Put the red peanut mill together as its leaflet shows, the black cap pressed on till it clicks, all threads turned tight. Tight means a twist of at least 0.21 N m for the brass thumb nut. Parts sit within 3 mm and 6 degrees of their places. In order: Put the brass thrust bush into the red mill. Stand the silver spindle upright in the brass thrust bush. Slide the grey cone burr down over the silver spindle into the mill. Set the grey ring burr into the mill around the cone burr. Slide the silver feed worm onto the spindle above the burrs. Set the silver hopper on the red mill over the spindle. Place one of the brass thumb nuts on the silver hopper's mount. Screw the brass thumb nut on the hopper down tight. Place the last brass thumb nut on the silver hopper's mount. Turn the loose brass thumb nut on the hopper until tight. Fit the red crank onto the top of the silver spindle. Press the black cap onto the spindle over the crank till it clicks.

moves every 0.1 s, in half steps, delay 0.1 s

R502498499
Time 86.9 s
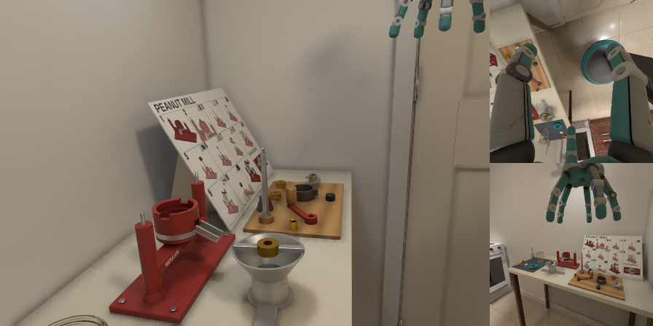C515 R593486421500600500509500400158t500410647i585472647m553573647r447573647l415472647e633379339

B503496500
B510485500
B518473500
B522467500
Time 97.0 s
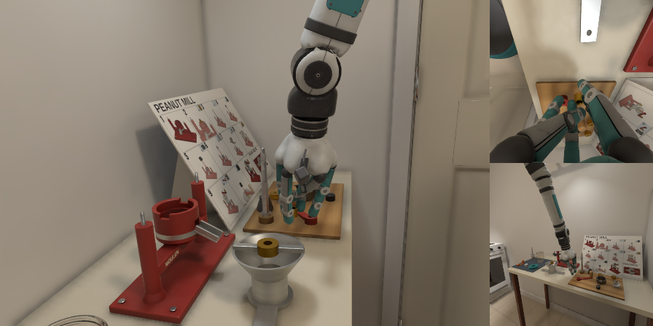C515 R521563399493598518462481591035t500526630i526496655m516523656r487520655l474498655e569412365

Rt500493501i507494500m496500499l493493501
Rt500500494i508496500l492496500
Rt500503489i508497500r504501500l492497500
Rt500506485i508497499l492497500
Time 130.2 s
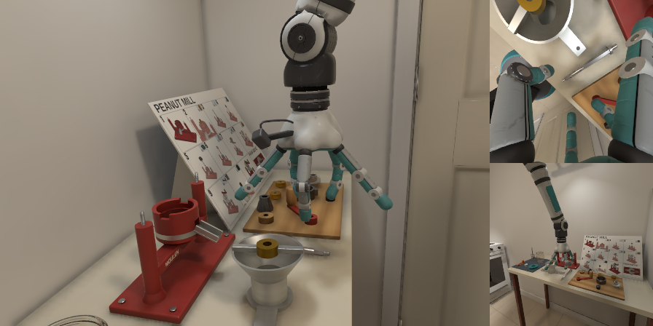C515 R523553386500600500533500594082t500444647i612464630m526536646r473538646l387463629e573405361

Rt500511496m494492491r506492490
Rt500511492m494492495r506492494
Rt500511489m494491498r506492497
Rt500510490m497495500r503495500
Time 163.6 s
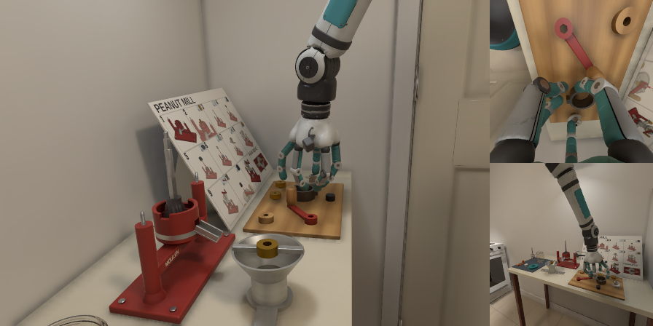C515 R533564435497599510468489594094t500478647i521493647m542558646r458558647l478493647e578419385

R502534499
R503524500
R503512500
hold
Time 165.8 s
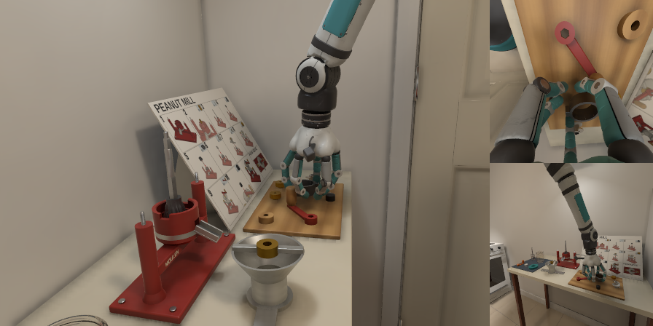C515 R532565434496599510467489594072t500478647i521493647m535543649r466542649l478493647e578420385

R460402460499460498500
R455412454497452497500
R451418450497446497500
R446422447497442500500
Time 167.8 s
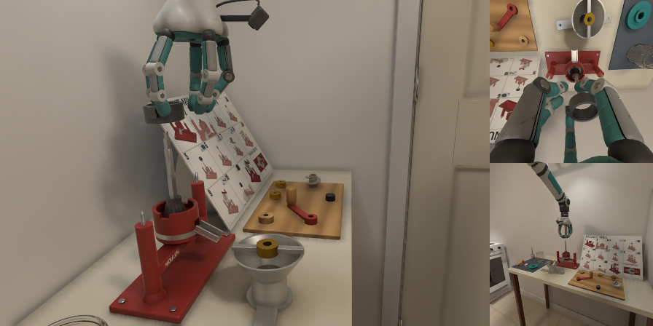C515 R478510381490599497406490468072t500478647i521493647m535543649r466542649l479493647e571404353

hold
hold
hold
R501496502
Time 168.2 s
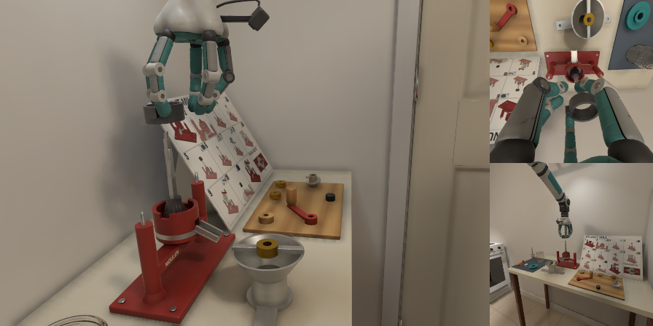C515 R478511381490599496406489468072t500478647i521493647m535543649r466542649l479493647e571404353

R503496503
hold
hold
hold
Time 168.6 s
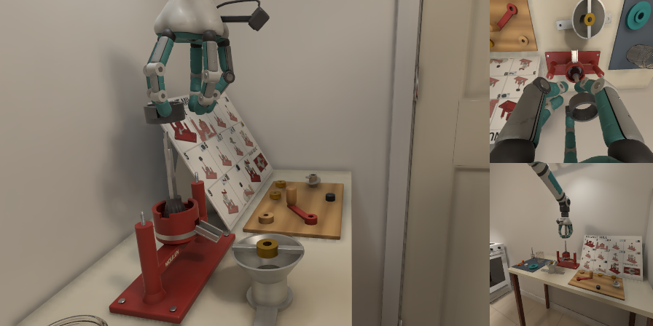C515 R478510382490599496406489468072t500478647i521493647m535543649r466542649l479493647e571404353

R502516499498504504500
R502536499497506505500
R502556499497504503500
R502568499
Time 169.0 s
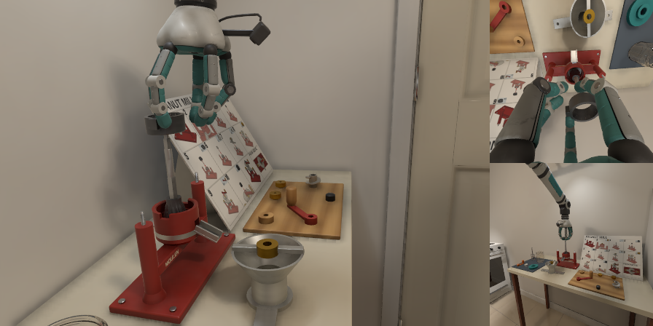C515 R478516382488599495405487470072t500478647i521493647m535543649r466542649l479493647e570405354

R504576499
R504574499
R503570500
R500564500
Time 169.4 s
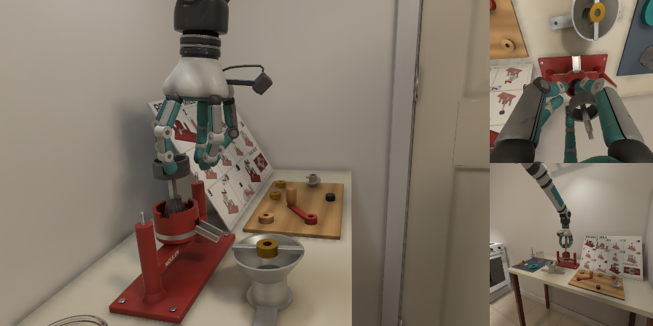C515 R478532381488599495405487471072t500478647i521493647m535543649r466542649l479493647e565412356

R502548499
R502530499
R502514499
R502506499
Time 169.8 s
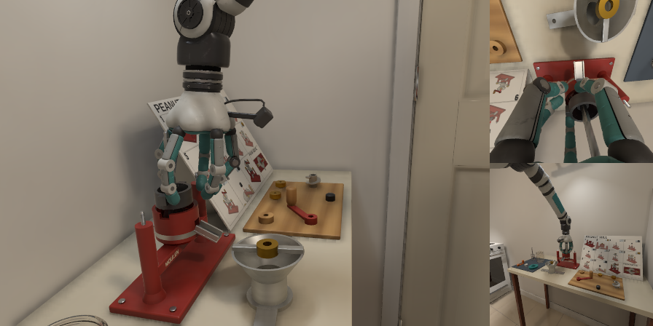C515 R478544381488599495405487471072t500478647i521493647m535543649r466542649l479493647e561418357

hold
hold
R503498500
R506498500
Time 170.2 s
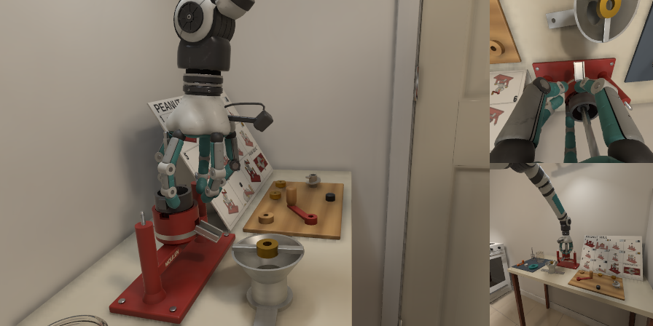C515 R478545381488599495405487471072t500478647i521493647m535543649r466542649l479493647e561419357

R506498500
R503498500
hold
R499498498
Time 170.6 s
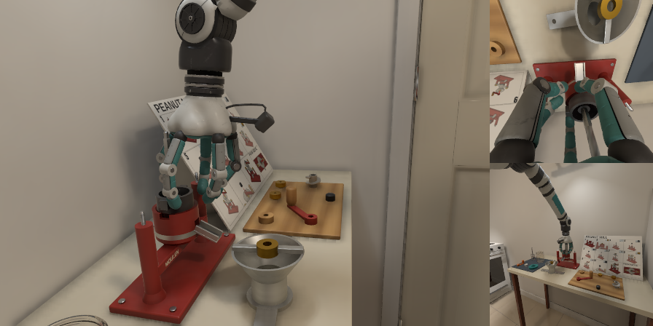C515 R478545382488599495405487471072t500478647i521493647m535543649r466542649l479493647e561419358

R499498498
R502498499
R503500500
R504500502
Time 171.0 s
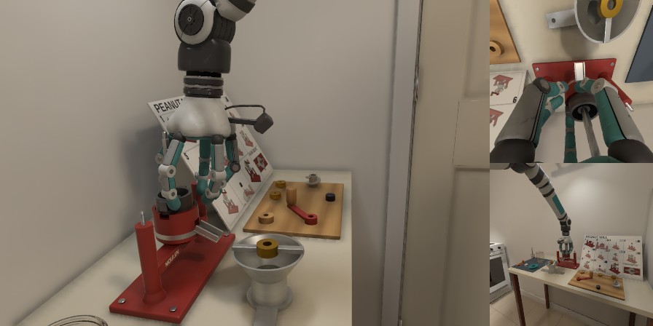C515 R478545381488599495405487471072t500478647i521493647m535543649r466542649l479493647e560419358

R503500500
R502500499
R502502499
R502502499
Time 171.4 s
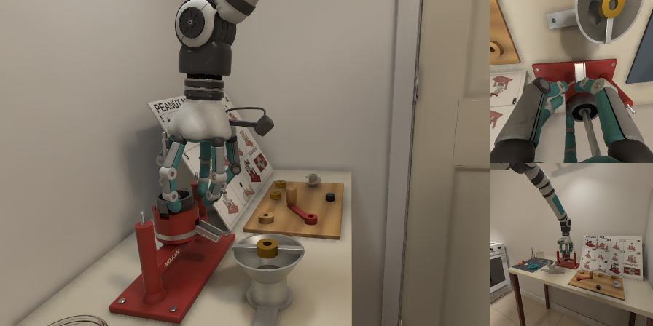C515 R478546381488599495405487471072t500478647i521493647m535543649r466542649l479493647e560420358

hold
hold
Rm507510500r493510500
Rm509512500r491512500
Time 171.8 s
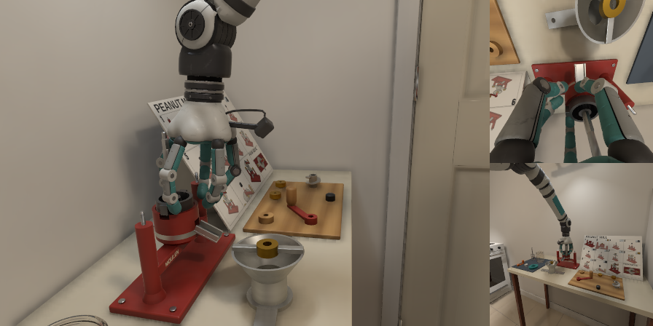C515 R478547381488599495405487471072t500478647i521493647m535543649r466542649l479493647e560420358

Rm509512499r491512499
R503500500m507510498r492512498
Rm501505499r498506499
Rm498502499r501503499
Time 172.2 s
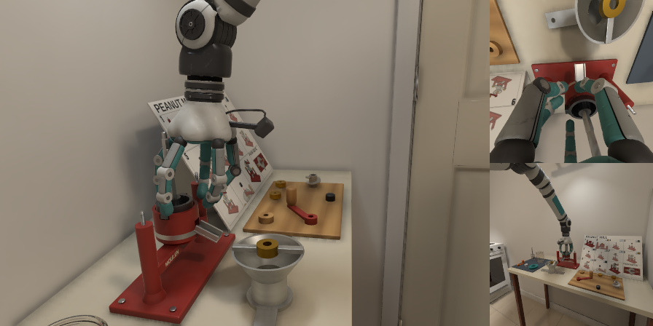C515 R478547381488599495405487471095t500478647i521493647m545557648r455557648l479493647e560420358

hold
Rr502499499
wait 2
R503476500t500490500i510497500m499499500r501499500l491497500
R503452500m497496500r503496500
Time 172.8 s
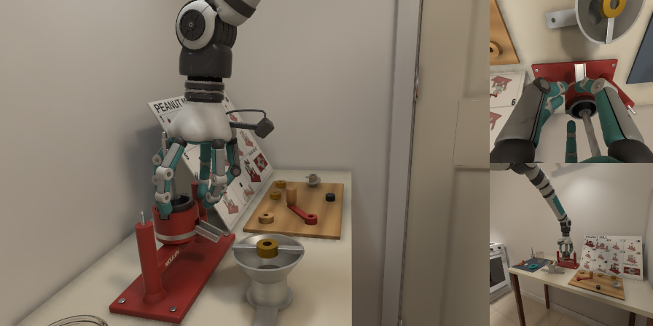C515 R478547381488599495405487471094t500478647i521493647m542557647r458557647l479493647e560420358

R503438500m495494500r505494500l492497500
R503436497m494492500r506492500
R502434499m494492500r507491500
R502434499m494492500r507491500
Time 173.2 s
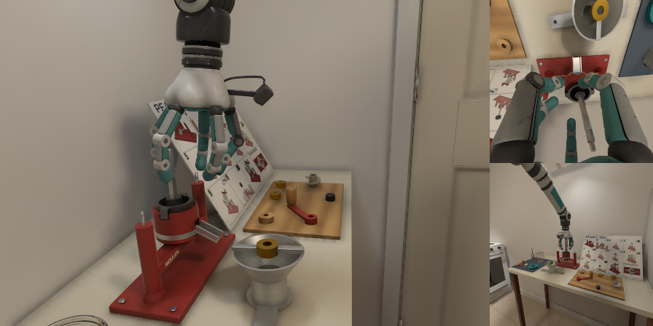C515 R478533381488599495405487471089t500468647i531490647m537551647r463551647l470490647e564414356

R503436500m493491500r507490500
R506440500m493491500r507490500
R522458504m493491500r507490500
R543480513m493491500r507490500
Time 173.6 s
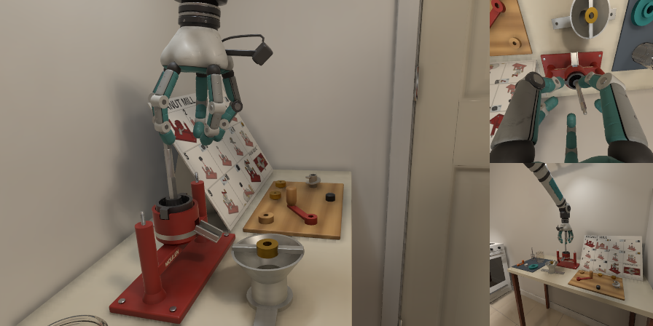C515 R478521381488599495405487471073t500468647i531490647m530542647r471541647l469490647e569407355

R564502534500502497500m493490500r507490500
R575516556500504497500m493490500r506492500
R576526569500504497500m496495500r503496500
R573530572502506496500i499500499m499498499l501500499
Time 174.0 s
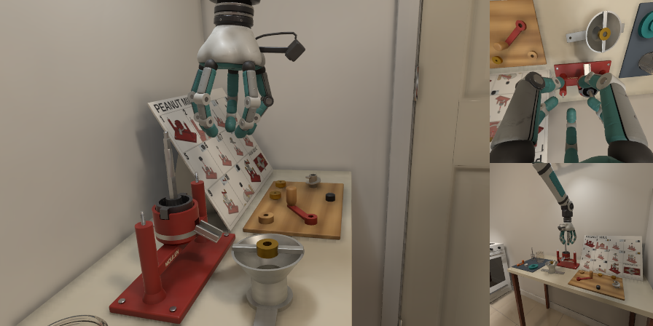C515 R493522391489599495405488472053t500468647i531490647m521529647r479528647l469490647e575402357

R569534573502506496500i500500499m498498500r501498500l500500499
R566534575502506496500m499498500l499500500
R564536577502506496500m499498500
R561536577503506495500
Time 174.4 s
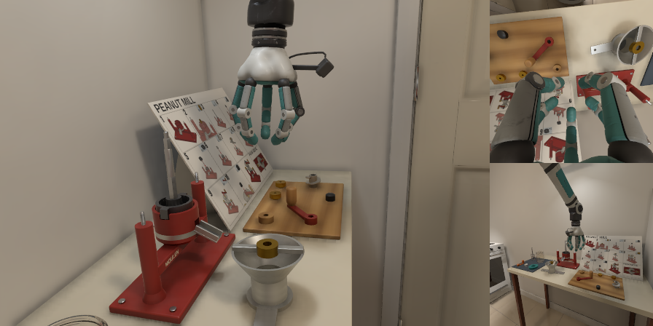C515 R508530408492600496403491477049t500468647i531490646m520527647r480527647l469490646e579402365

R560536578503506495500
R558538579502508496500
R557538581502508496500
R555538582503506495500
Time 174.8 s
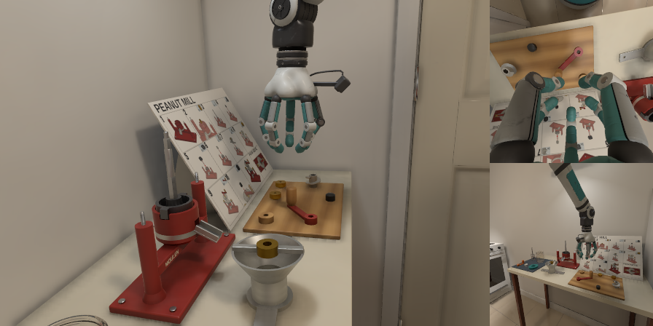C515 R519537423494600498402494481049t500468647i531490646m519527647r481526647l469490647e581407375

R551536583503506495500
R550536581502506496500
R548536586503504497500
R544534587503504497500
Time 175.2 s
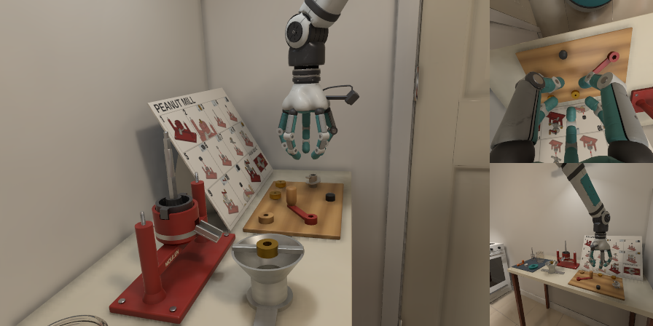C515 R532547444498600499401498486049t500468647i531490646m519527647r481526647l469490647e583415386

R535530580
R526524573502502499500
R516514549
R508506527
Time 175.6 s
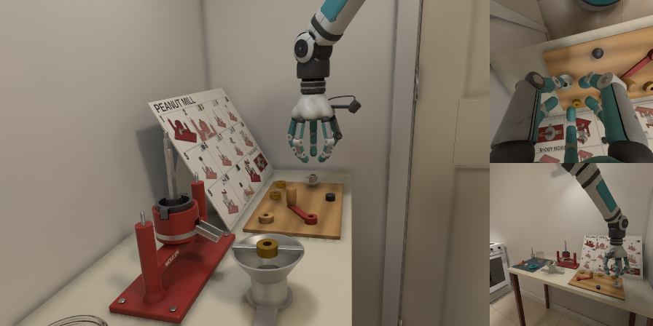C515 R539554462500600499401500488049t500468647i531490646m519527647r481526647l469490647e585427397

R502500509
R501498502
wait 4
R500496497
hold
R502498496
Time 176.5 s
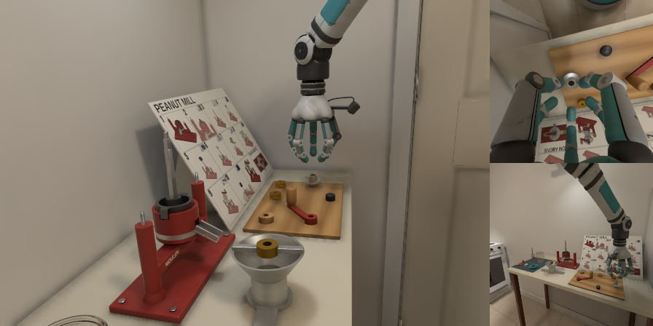C515 R539554464500600500401500488049t500468647i531490646m519527647r481526647l469490647e586429398

hold
hold
hold
R502524499
R500550500500498500500
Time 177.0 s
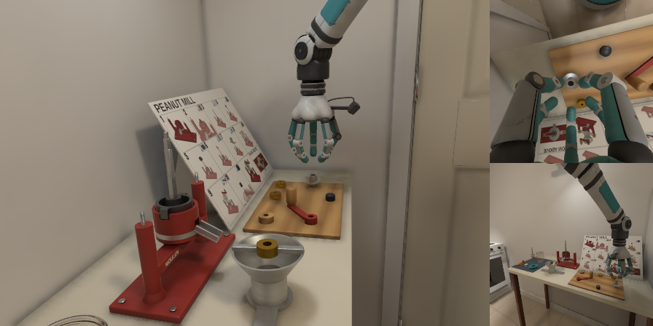C515 R539554464500600500401500488049t500468647i531490646m519527647r481526647l469490647e585429398

R501558502
R501552502
R503540497
R503526497
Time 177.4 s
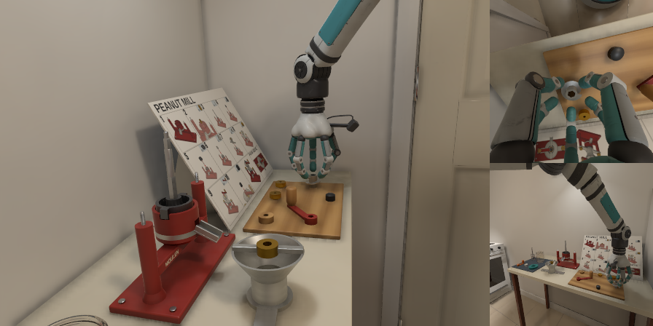C515 R539566464500600499401500487049t500468647i531490646m519527647r481526647l469490647e584438401

R502512499
hold
hold
hold
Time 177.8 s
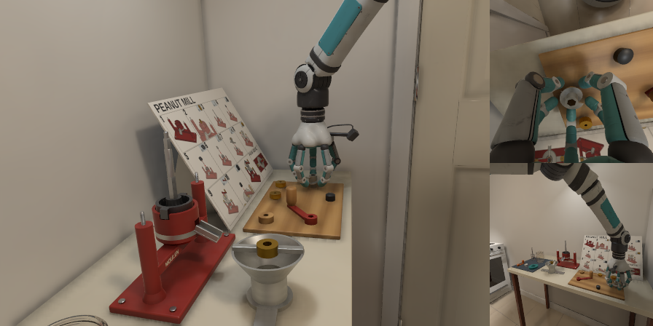C515 R539570464500600500401500487049t500468647i531490646m519527647r481526647l469490647e583441402

Rt500504500i498501501m497496500r503497500l503501500
Rt500506500i496501501m496495500r503496500l505501500
Ri496501500r503496500
Rt500506500i495502500m496495500r503495500l505501500
Rt500506500i495502500m496495500r503495500l505502500
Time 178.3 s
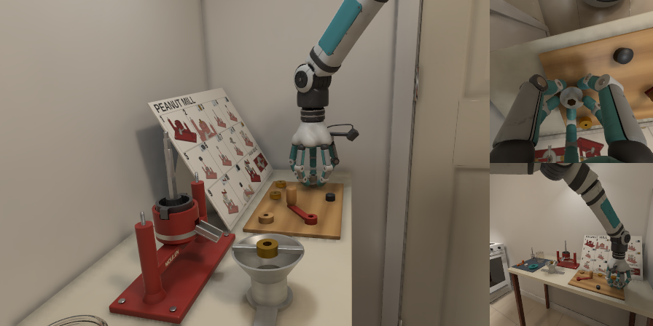C515 R539570464500600500401500487038t500473647i528491647m516522647r484522647l473491647e583441401

Rt500503500i495502500m496495500r503495500l505502500
Rt500500499i494502500m500499499r504495500l505502500
Rt500504499i498501499m497496498r502498499l502501499
R502500499t500508497i494502497m495492496r504495497l506502497
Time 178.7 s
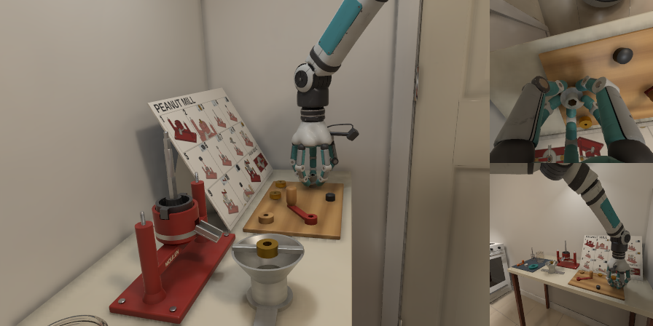C515 R539570464500600500401500487033t500475647i524492648m515521648r486519648l477492647e583441401

Rt500509497i491503495m494491495r505493495l507502496
R502488496
R498468491t500507497i492502496m495493497
R484448479503498500500
